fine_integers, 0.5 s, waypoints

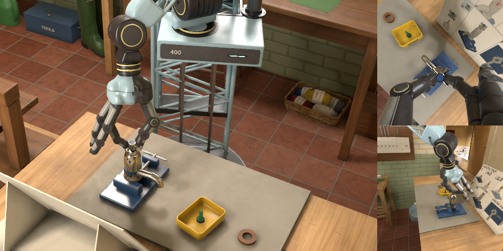R 689 -132 173, 35 7 -93, 31 -95 5, 15, tips 0 -20 174, 30 100 175, 0 18 177, -30 94 177. Base. Camera 1825 45 1144, -78 -2 -63, -6 100 4
68926,-13237,17314,-30398,-5039,-5679,1512,0,-2025,17419,3034,10049,17484,0,1816,17664,-3034,9418,17672,0,0,0

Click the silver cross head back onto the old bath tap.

68962,-13212,16486,-30415,-5041,-5585,27,0,856,15996,3034,10649,17058,0,-2623,15081,-3034,9408,17680,-17,-2,-1
